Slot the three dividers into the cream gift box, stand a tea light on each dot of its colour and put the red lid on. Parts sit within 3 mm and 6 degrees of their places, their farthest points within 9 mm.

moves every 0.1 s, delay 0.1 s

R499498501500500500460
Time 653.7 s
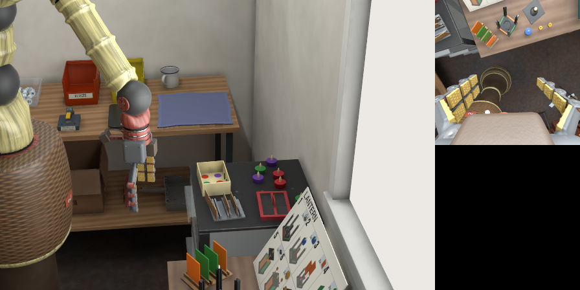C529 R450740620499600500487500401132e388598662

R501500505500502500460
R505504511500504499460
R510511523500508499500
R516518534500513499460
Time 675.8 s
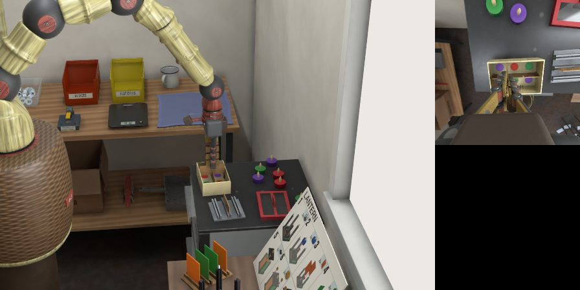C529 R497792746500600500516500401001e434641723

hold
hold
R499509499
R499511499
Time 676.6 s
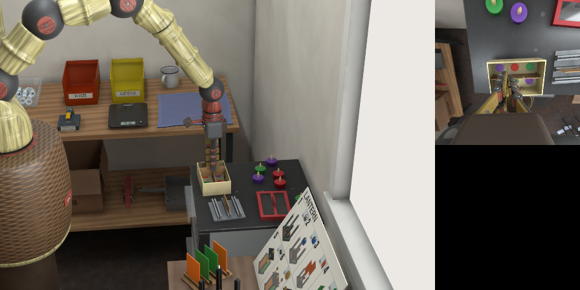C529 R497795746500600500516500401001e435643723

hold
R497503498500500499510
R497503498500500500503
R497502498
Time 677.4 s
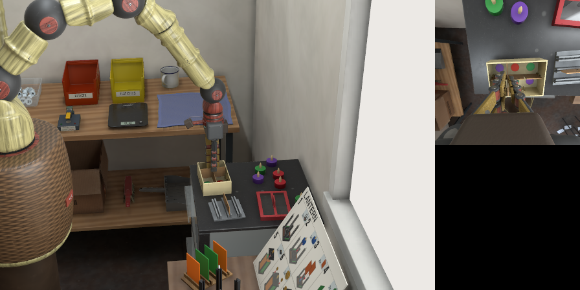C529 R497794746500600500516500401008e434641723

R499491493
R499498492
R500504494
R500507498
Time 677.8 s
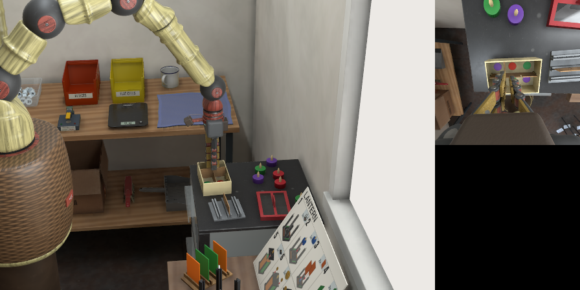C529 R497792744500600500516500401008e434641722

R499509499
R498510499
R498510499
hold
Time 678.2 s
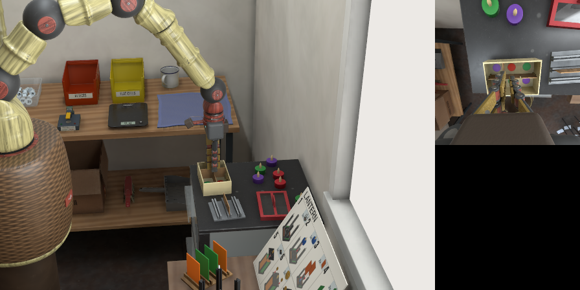C529 R498793744500600500516500401008e435642722

hold
hold
R498508498
R498510498
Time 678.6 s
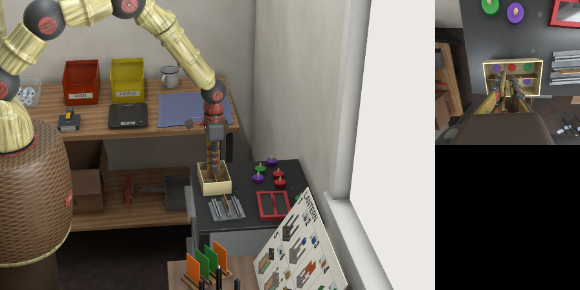C529 R498794744500600500516500401007e435643722

R498510498
hold
hold
R498501499500501499511
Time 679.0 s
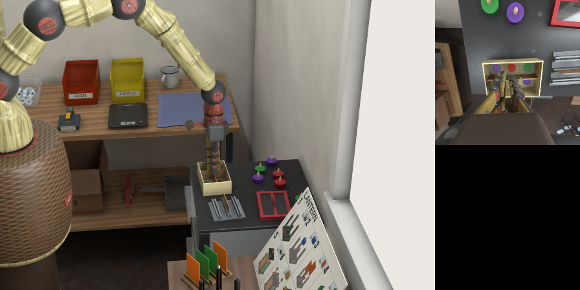C529 R498794744500600500516500401007e436643722

R498493498
R498483498
R498475496500502500500
R499478491500508500500
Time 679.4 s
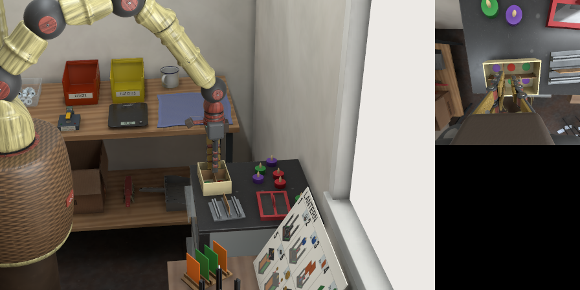C529 R498790743500600500515500401018e433639721

R501488484500515500500
R502497480500519500500
R504499479500520500500
R504499479500520500500
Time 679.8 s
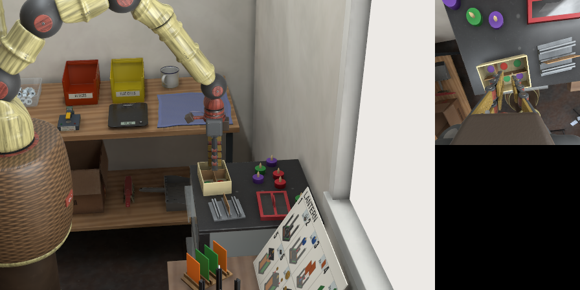C529 R499787737500600500491500400018e433637717

R504499479500521500500
R503499480500521500500
R503499480500520500500
R504499479500520500500
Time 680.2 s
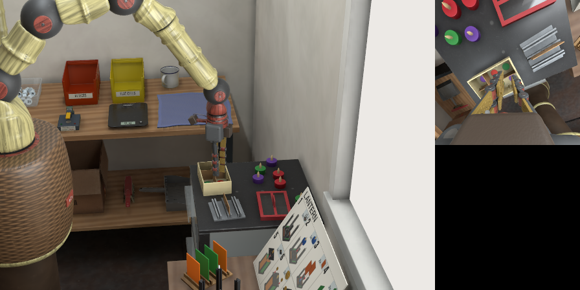C529 R501788729500600500464500407018e435637712

R504499479500520500500
R504499479500520500500
R503499480500520500500
R503499480499520500500
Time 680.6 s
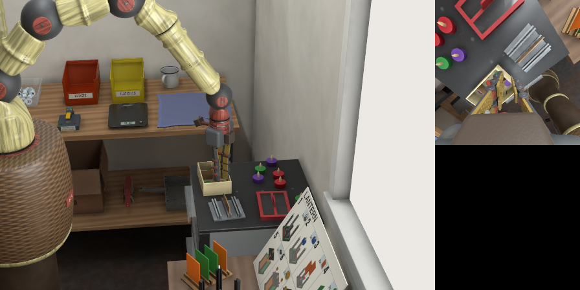C529 R503788721500600500439500421018e436637708

R503499480499520500500
R504499479500520500500
R504499479500521500500
R503499479500521500500
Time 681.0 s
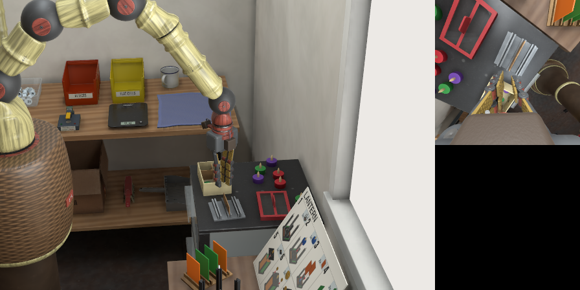C529 R505788713500600500419500441018e437638703

R503499480500520500500
R503499480500520500500
R503499480500519500500
R503499482500517500500
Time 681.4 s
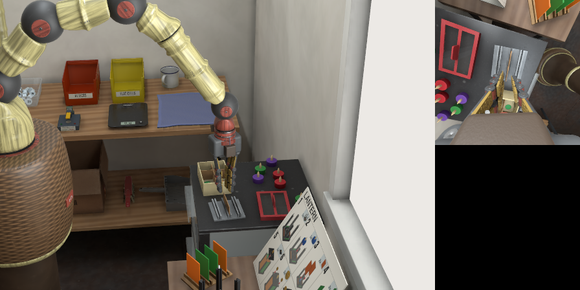C529 R506789705499600500406499466018e438638699

R502499486500514499500
R501499490500510499500
R500499494500506500500
R500498497
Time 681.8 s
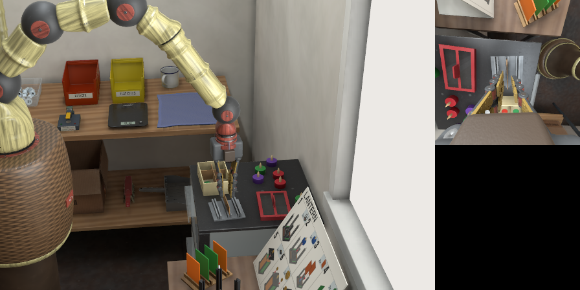C529 R507789701500600500402500481018e438639696

hold
hold
hold
R498503499
R498508499
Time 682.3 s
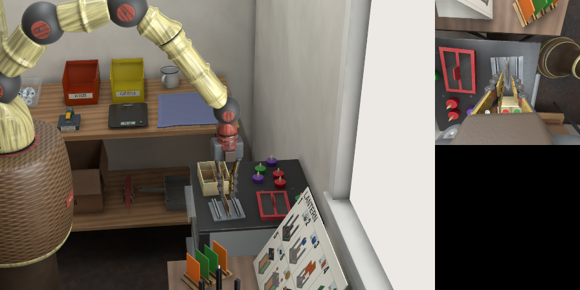C529 R507789700500600500402500481018e439639696

R499513499
R500514499
R499512499
R498507499
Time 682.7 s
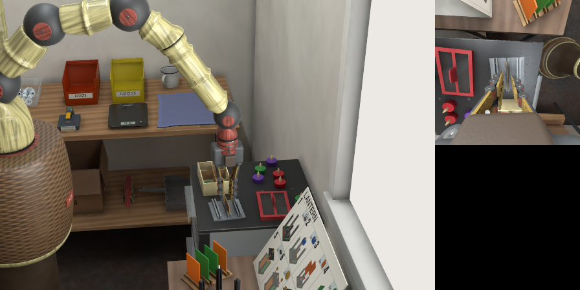C529 R507795700499600500402499481018e441644696

R499502499
hold
hold
hold
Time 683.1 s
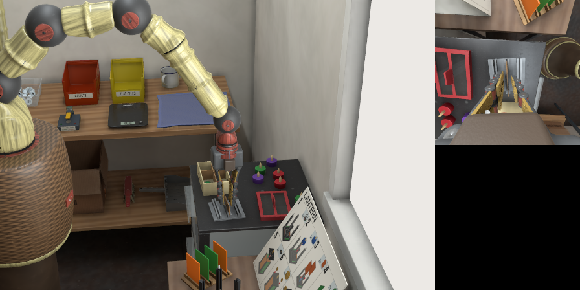C529 R507796700500600500402500481018e441644696

R499498499500500499481
hold
hold
hold
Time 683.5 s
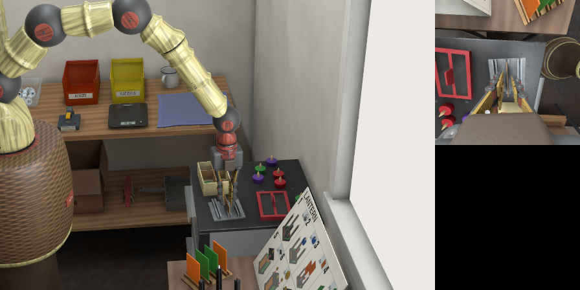C529 R507796700500600500402500481013e441644696

hold
hold
hold
hold
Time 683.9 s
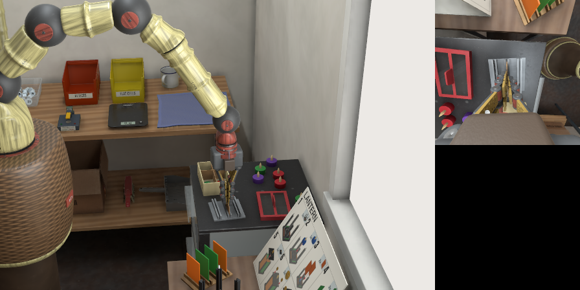C529 R507796700500600500402500481001e441644696

hold
hold
R499494499
R499487499
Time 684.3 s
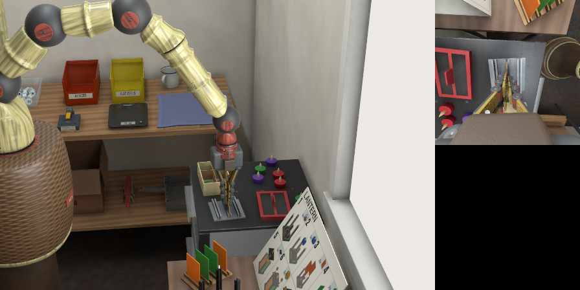C529 R507796700500600500402500481001e441644696

R498475501499498500500
R497463504499493500500
R496464509499488500500
R495476512499484500500
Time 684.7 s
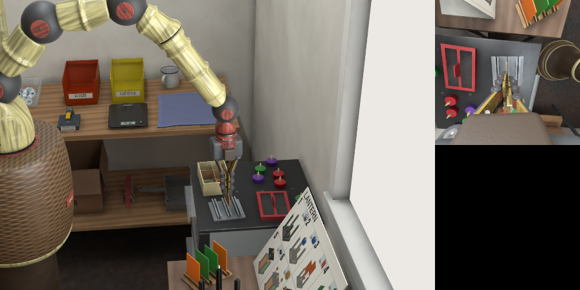C529 R507784702501600499404501473001e436635698

R494491514498482500500
R495498514498481500500
R496499514499481499500
R495498513499481499500
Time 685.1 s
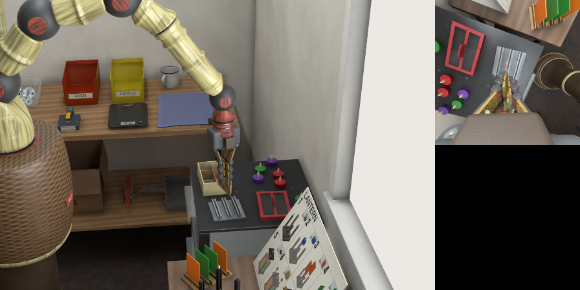C529 R506783708502600497414500449001e435634702

R494497514499480499500
R494497514499480499500
R494499514499481499500
R495499514499481499500
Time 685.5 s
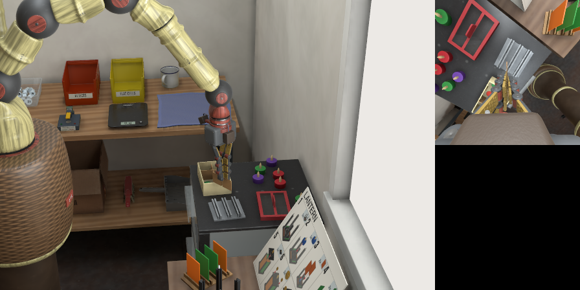C529 R504782714504600496431500428001e433632705

R495499514499481498500
R495498514500481498500
R494498515500481498500
R494498514500480499500
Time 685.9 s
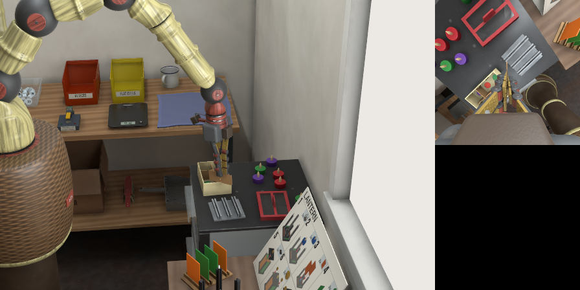C529 R502782720507600496453500412001e431631709

R494498514499480499500
R495498514500481498500
R495498515500481498500
R495498514500481498500
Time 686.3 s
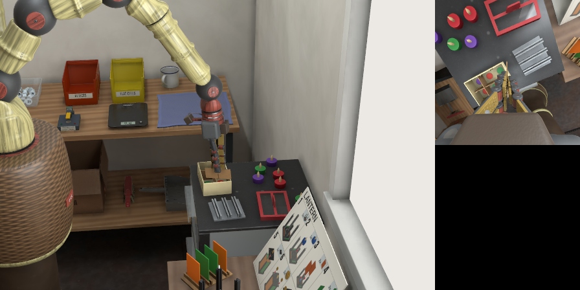C529 R501782726510599498478500402001e430630712

R495497514500481498500
R494498514500481498500
R495498512500483499500
R495499510500485499500
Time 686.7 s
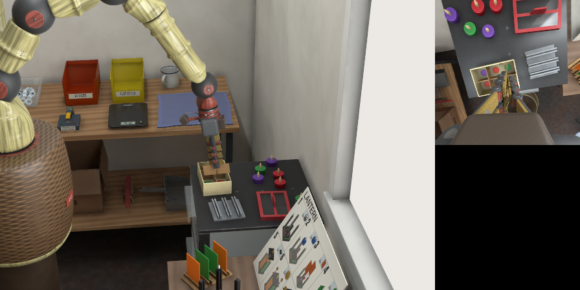C529 R499782732512599500504500400001e428630714

R497498508501489499500
R497498505501493499500
R498498502500496500500
hold
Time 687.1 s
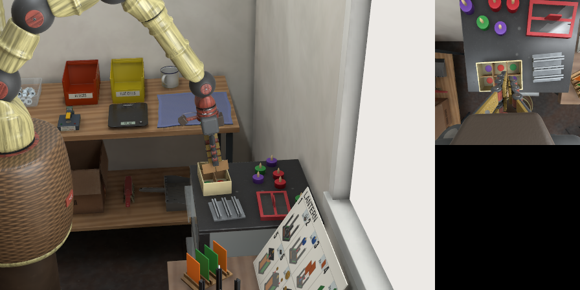C529 R498782735513599502516500401001e428629715

hold
hold
R499502499
R499505500
R498507499500500499500
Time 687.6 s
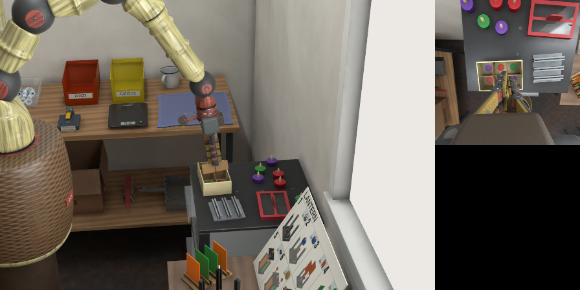C529 R498783735513599502516500401001e428630715

R498505499
R496503499
R496501499
R497502499500500501500
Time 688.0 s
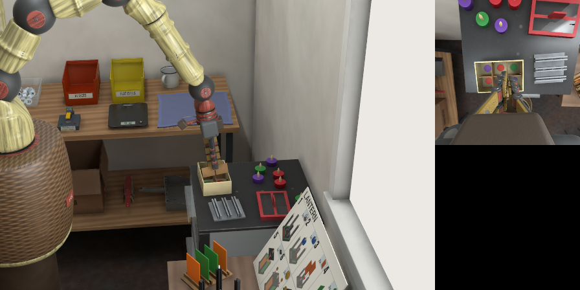C529 R498786735513599502516500401001e429631716

R499504499500500504500
R502507500499500508500
R504510500498500510500
R502512500499500508500
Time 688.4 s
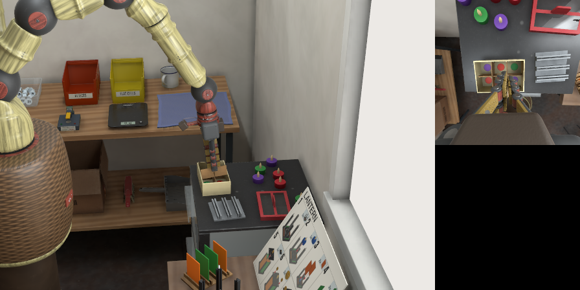C529 R498788735506600501516500401001e433636716

R500512499500500504500
R498513499500500501500
R498513499
R498513499
